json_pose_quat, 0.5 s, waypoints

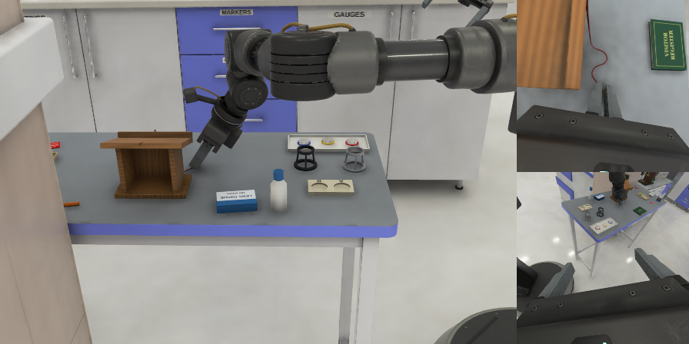R 451 -103 233, 5 85 -53, 92 17 36, 110. L 602 559 17, 44 33 -84, 59 -80 0, 6. Camera -315 1193 580, 66 -58 -47, -67 -74 -2
{"right": {"position": [0.451, -0.103, 0.233], "rotation": [0.247, -0.491, -0.723, -0.419], "gripper": 0.110}, "left": {"position": [0.602, 0.559, 0.017], "rotation": [0.090, -0.910, -0.300, -0.271], "gripper": 0.006}}

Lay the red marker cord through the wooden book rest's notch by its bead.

{"left": {"position": [0.621, 0.549, 0.144], "rotation": [0.096, -0.914, -0.258, -0.297], "gripper": 0.000}}
